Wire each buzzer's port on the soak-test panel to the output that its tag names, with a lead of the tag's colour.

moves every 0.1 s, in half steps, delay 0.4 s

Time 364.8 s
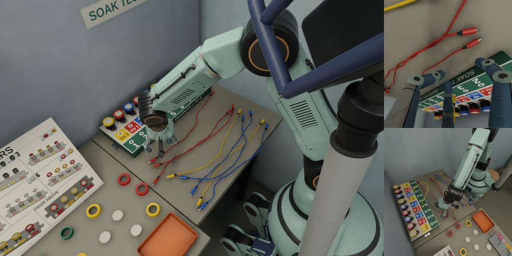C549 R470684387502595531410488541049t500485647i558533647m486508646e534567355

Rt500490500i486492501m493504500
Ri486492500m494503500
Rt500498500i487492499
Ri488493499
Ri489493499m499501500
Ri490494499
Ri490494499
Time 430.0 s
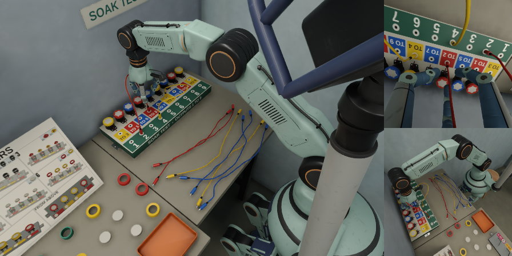C549 R450667429500600500418500443035t500474646i521512646m477513647e521591379

R500488500
R502488501
R503490499
R501490498
R501488498
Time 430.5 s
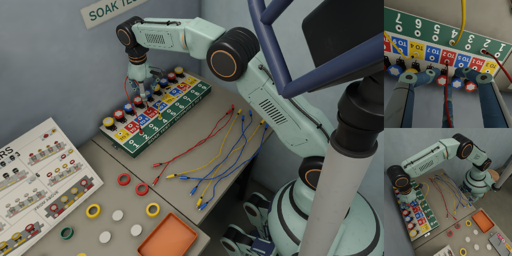C549 R450664429500600500418500443035t500474646i521512646m477513647e521590379

R500490500
R500490500
R500490500
R503488499
R503490499
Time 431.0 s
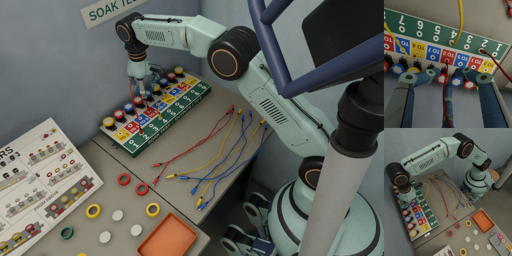C549 R451661428500600500418500443035t500474646i521512646m477513647e522589379

R501490498
R500490500
R500488500
R502488501
R503488499
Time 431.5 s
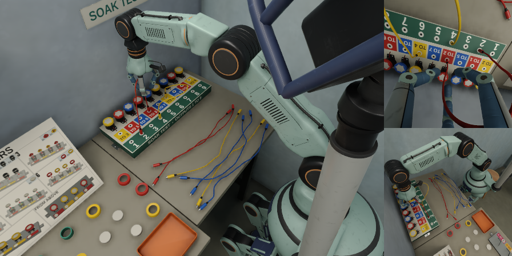C549 R451658428500600500418500443035t500474646i521512646m477513647e522588378

R501490498
R501488498
R500490500
R500490500
R500490500
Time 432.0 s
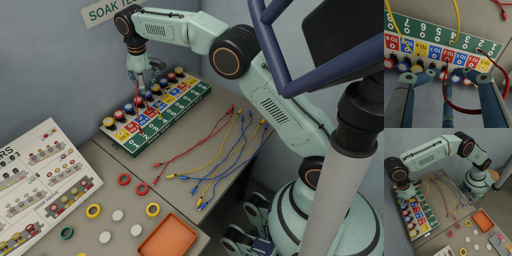C549 R451655428500600500418500443035t500474646i521512646m477513647e523588378

R503488499
R503488499
R500488500
R500490500
R501490498
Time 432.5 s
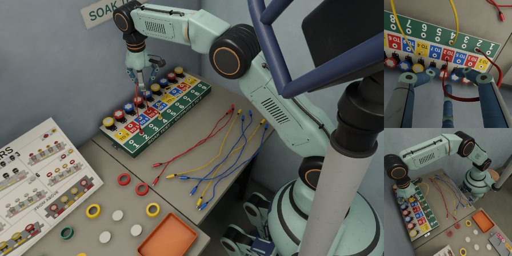C549 R451652428500600500418500443035t500474646i521512646m477513647e523587378

R503488499
R503490499
R500490500
R500490500
R500490500
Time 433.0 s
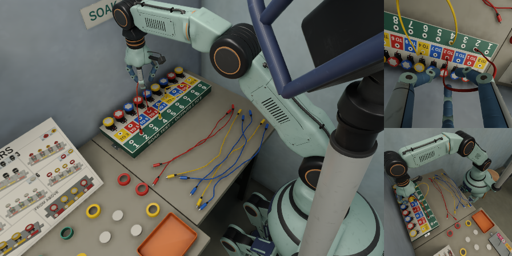C549 R451649428500600500418500443035t500474646i521512646m477513647e523587378

R501488498
R501490498
R502490501
R502488501
R501488498
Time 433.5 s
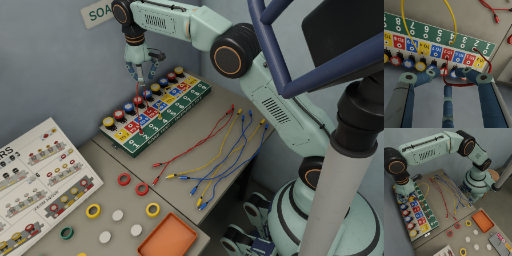C549 R452646428500600500418500443035t500474646i521512646m477513647e523587378

R501490498
R500490500
R502490501
R502490501
R501488498
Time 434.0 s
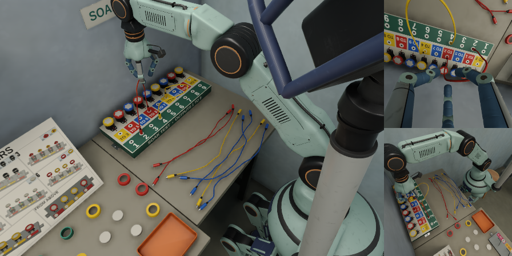C549 R452643427500600500418500443035t500474646i521512646m477513647e524586377

R501490498
R501490498
R500488500
R500488500
R503490499
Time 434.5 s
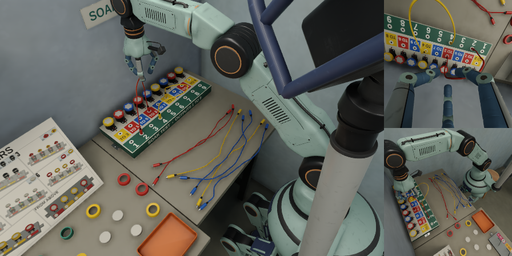C549 R452640427500600500418500443035t500474646i521512646m477513647e524586377

R503490499
R500490500
R500490500
R501490498
R501488498
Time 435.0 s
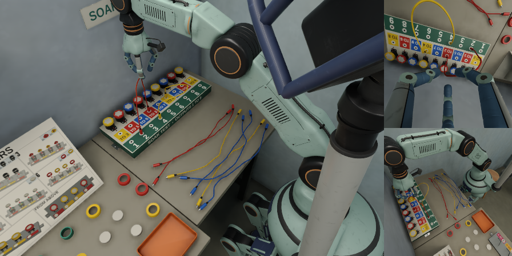C549 R452637427500600500418500443035t500474646i521512646m477513647e524587377

R500488500
R502490501
R503490499
hold
R500498500
